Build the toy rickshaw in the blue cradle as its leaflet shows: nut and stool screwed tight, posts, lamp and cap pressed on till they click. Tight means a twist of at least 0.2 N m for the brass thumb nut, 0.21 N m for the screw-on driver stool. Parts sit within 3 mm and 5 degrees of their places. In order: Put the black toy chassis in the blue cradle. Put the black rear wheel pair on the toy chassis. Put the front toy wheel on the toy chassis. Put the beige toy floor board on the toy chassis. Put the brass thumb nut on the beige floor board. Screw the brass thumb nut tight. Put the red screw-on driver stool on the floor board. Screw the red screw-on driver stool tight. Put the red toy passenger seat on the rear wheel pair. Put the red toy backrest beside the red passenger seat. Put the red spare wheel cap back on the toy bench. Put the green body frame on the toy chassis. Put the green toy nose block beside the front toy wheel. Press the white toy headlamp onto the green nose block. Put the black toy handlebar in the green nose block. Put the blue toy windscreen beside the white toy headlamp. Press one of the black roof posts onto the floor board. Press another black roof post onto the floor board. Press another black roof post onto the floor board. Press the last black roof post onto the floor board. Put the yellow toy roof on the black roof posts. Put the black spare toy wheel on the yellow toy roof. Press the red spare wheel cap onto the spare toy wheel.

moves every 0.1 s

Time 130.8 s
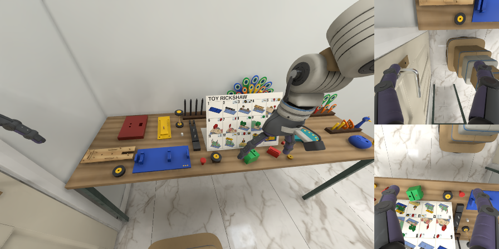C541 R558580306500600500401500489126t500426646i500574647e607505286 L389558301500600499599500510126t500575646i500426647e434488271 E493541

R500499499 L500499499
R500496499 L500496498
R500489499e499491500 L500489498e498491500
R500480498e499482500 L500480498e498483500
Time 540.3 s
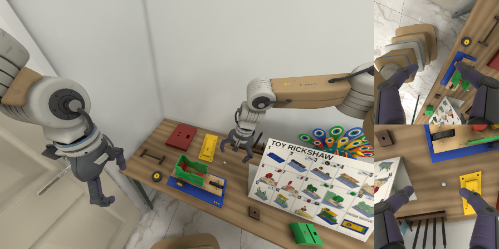C542 R552619331500600500420500560080t500452646i500548647e593529304 L454582287500600500498500600065t500542646i500460647e402498274 E493541

hold
B494502494
B482506482
R500498496 B468512468
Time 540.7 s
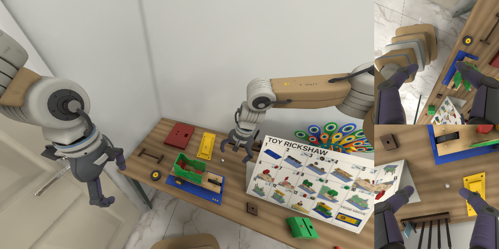C542 R552620330500600499420501560080t500452646i500548647e592528305 L454582286500600500498500600065t500542646i500460647e401497272 E493541

B456517456
B447520448
B444522445
B446521446
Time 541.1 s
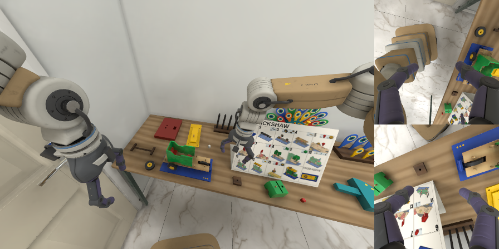C541 R551619331500600500420500560080t500452646i500548647e592529310 L453581287500600500498500600065t500542646i500460647e401498275 E493541

B453518453
B465513465
B479508479
hold
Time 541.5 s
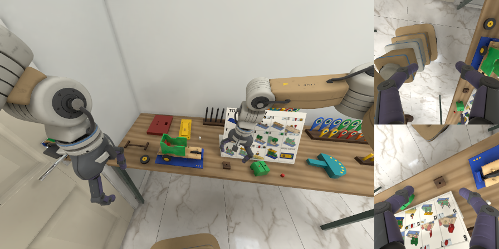C541 R552619332500600500420500560080t500452646i500548647e593529307 L454582288500600500498500600065t500542646i500460647e402498276 E493541

hold
hold
hold
hold
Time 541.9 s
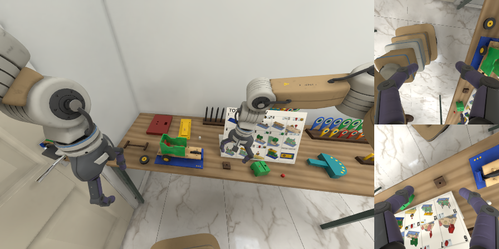C542 R552619331500600500420500560080t500452646i500548647e593529304 L454582287500600500498500600065t500542646i500460647e402498274 E493541

hold
hold
hold
R507502500500503500500
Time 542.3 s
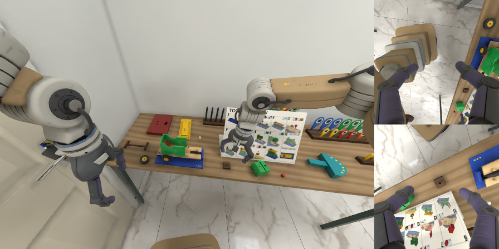C542 R552619331500600500420500560080t500452646i500548647e593529304 L454582287500600500498500600065t500542646i500460647e402498274 E493541

R517507501500508500500e509502497
R531514502500514500500
R541519504501519500500
R548523505501522500500
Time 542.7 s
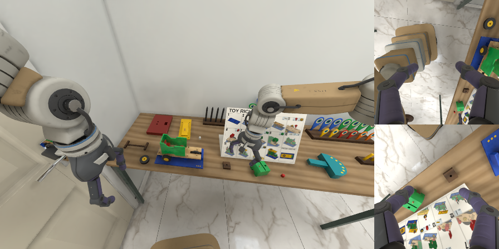C542 R565626333500600500435500576080t500452646i500548647e600532302 L454582287500600500498500600065t500542646i500460647e402498274 E493541

R553525506500524500500
R554526506500524500500
R552525506501523500500
R550523505501523500500e516514489
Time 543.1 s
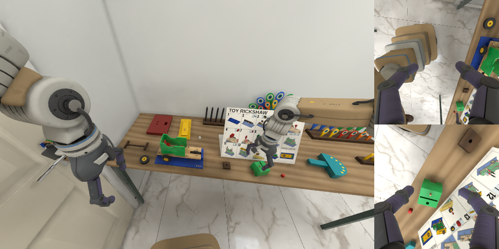C542 R587637336500600500463500593080t500452646i500548647e611540296 L453581287500600500498500600065t500542646i500460647e401498274 E493541

R546521505501521500500e511513493
R536516504501516499500e505510496
R523510502501511499500
R511504501
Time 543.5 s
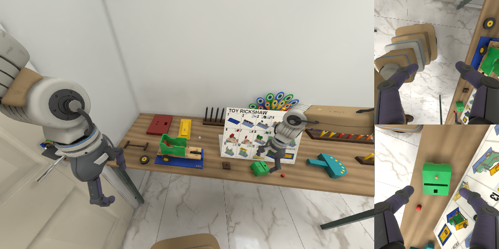C542 R600644337500600500484500599080t500452646i500548647e614544293 L453582287500600500498500600065t500542646i500460647e401498274 E493541

hold
hold
R499498499500500500500
hold
R499498498
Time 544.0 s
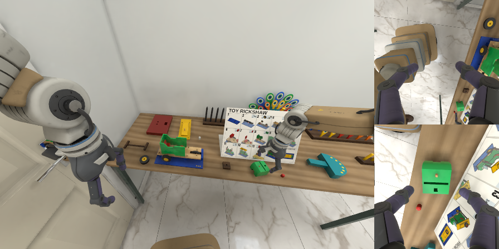C542 R601644337500600500484500599080t500452646i500548647e614544293 L453582287500600500498500600065t500542646i500460647e401498274 E493541

hold
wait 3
R499498499
R498498499
hold
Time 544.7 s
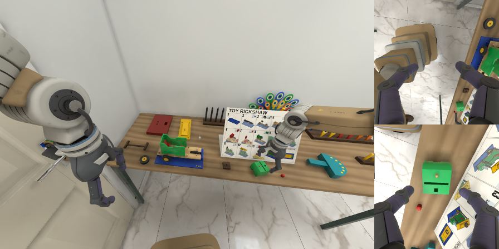C542 R601644337500600500484500599080t500452646i500548647e614544293 L453582287500600500498500600065t500542646i500460647e401498274 E493541

hold
hold
R498503498
R497508498
R496514498500501500500
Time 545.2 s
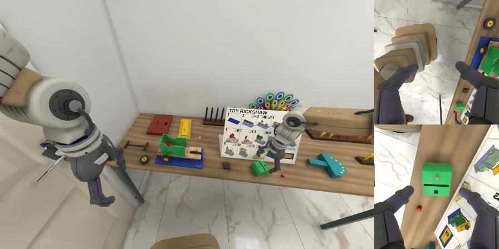C542 R600646337500600500484500599080t500452646i500548647e614545293 L453582287500600500498500600065t500542646i500460647e401498274 E493541

R495517498
R496517497
R498514498
R499510498
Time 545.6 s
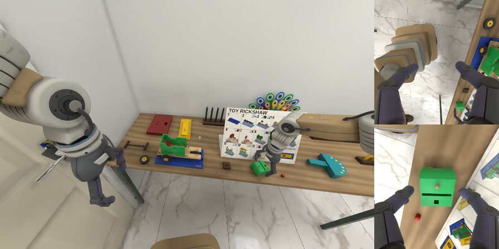C542 R599653337500600500485500599080t500452646i500548647e612550295 L453582287500600500498500600065t500542646i500460647e401498274 E493541

R499505499
R499501499
hold
hold
Rt500504500i500495500
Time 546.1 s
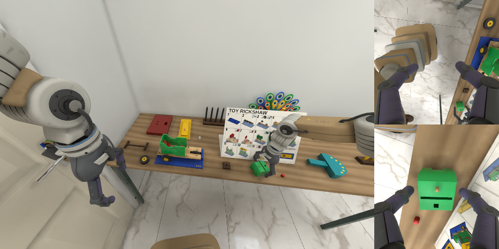C542 R599655337500600500485500599080t500452646i500548647e611551295 L453582287500600500498500600065t500542646i500460647e401498274 E493541

hold
Ri500495500
Rt500503500i500495500
Ri500495500
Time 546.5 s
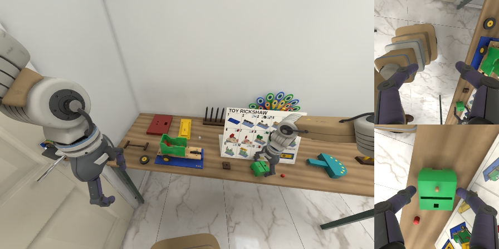C542 R599655337500600500485500599069t500456646i500542647e611551295 L453582287500600500498500600065t500542646i500460647e401498274 E493541

R499499499t500504500i500495500
Rt500505500i500495500
Rt500505500i500495500
Rt500505500i500495500
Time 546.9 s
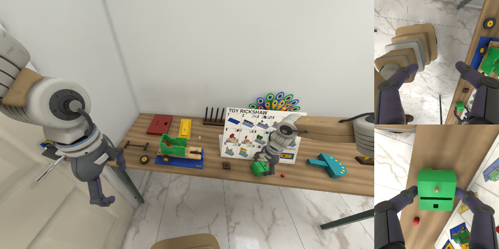C542 R599655337500600500485500599058t500462646i500536647e611551295 L453582287500600500498500600065t500542646i500460647e401498274 E493541

Rt500505500i500495500
Rt500501500i500501500
Rt500513498i500480496
Rt500526492i500461486
Rt500536486i500449475
Ri500450476
Rt500537486i500449475
